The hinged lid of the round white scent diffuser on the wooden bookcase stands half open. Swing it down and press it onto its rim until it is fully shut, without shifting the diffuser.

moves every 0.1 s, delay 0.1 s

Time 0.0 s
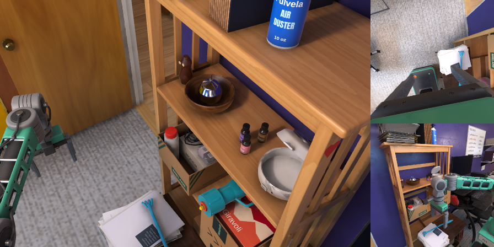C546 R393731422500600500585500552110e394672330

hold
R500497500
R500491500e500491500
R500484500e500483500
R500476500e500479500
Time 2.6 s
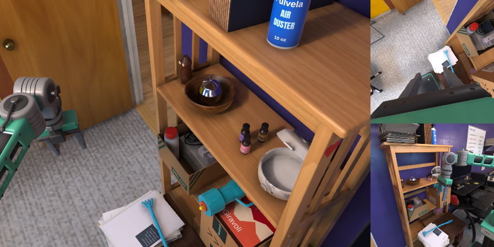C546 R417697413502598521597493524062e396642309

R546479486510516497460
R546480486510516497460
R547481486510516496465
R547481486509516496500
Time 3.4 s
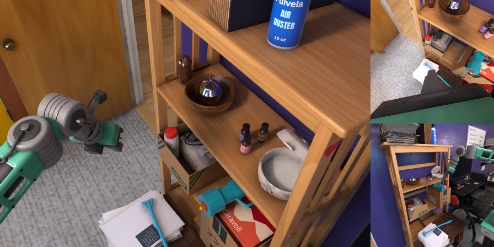C546 R457680401524587543596486474000e393641294

R552481488511516495500
R554481489511516495500
R554481490511515494500
R555482491510514494500
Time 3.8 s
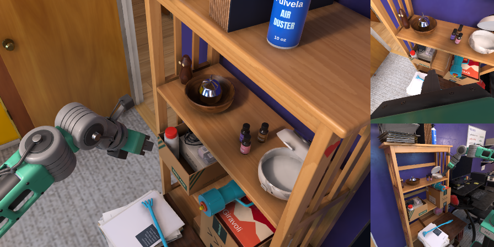C546 R476673395538579548587486453000e392641294

R556484491510513494500
R556485493511512493500
R556485494511512493500
R555486496510511493500
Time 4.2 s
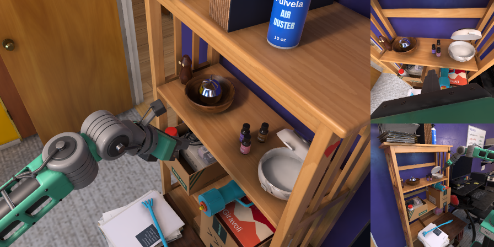C546 R500666391554568550575488435000e396641298

R557486497510511493500
R558488499511510492500
R558489501511509492500
R557491504510508492500
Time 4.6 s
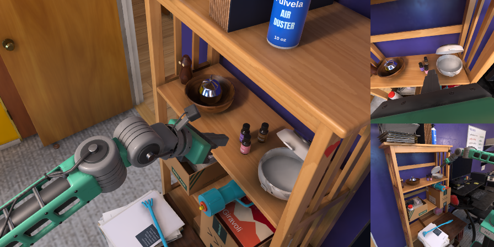C546 R523659389567555549563492422000e405642303

R556493506510507492500
R556495509510506491500
R556496511509504490500
R554499515508503490500
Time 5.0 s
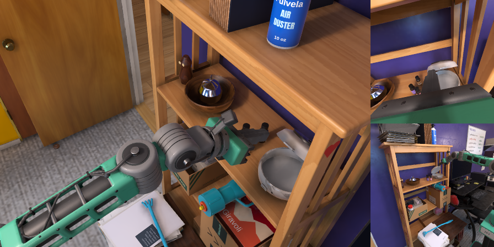C546 R551656390579539548552499415000e419647310

R552501518507502490500
R547504519506502490500
R539505518505501491500
R527504515503500493500
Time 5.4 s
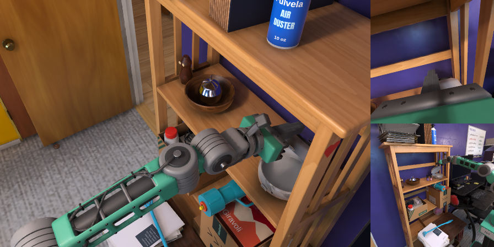C546 R573656396585523548549500413000e435658319

R516503511502500495500
R507501507
hold
hold
